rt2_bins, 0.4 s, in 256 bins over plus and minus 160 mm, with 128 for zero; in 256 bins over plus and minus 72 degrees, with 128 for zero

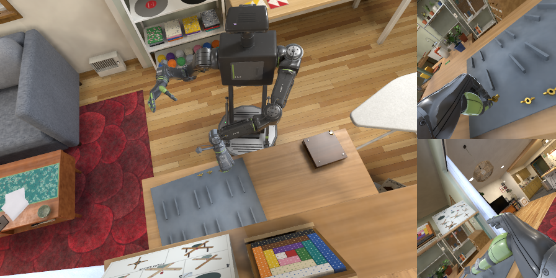R 317 -399 1210, 79 61 -8, 60 -73 32, 96, tips 15 -12 123, 21 106 124, 4 106 125, -13 107 122, -28 104 102. L 553 -115 918, 1 0 -100, -89 -45 0, 0, tips 15 -42 124, 16 -55 125, 7 -45 63, -10 -43 56, -22 -42 51. Base. Camera 940 12 2226, -39 -16 -91, -8 99 -14

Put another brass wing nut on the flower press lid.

0 128 128 128 128 128 128 0 128 128 128 128 128 128 128 128 128 128 128 128 128 128 128 120 182 148 128 128 140 255 128 128 128 128 128 128 128 128 128 128 128 128 128 128 128 128 128 128
